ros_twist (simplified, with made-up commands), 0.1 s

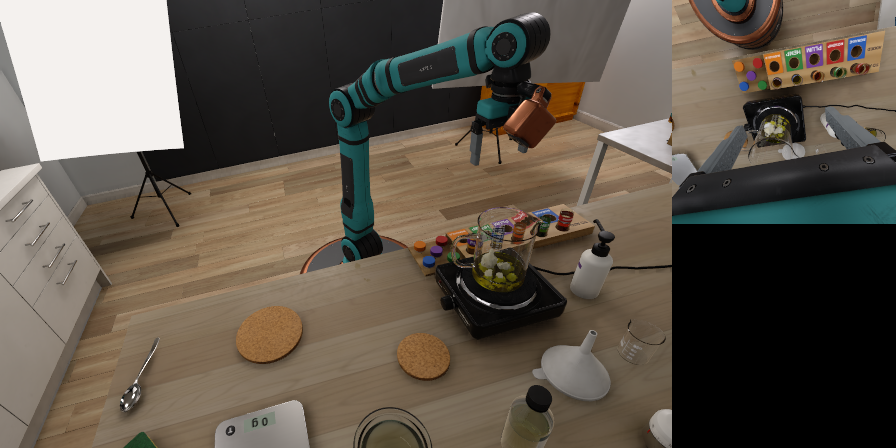R 556 189 1221, 0 0 -100, 0 100 0, 110. Base. Camera 1167 -326 1603, -79 17 -59, 28 95 -12

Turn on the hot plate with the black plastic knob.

twist: {linear: {x: 0.000, y: 0.000, z: 0.000}, angular: {x: 0.00, y: 0.00, z: 0.00}}
gripper: {position: 0.110}
cmd_vel: {linear: {x: 0.000, y: 0.000}, angular: {z: 0.00}}
